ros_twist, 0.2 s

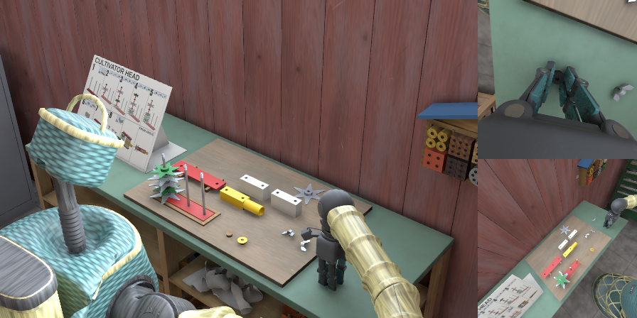R 534 -371 21, 0 0 -100, 100 -8 0, 19. Camera -588 -949 1194, 67 52 -54, 60 -80 -3

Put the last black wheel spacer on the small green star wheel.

twist: {linear: {x: -0.002, y: 0.000, z: -0.001}, angular: {x: 0.00, y: 0.00, z: 0.00}}
gripper: {position: 0.012}
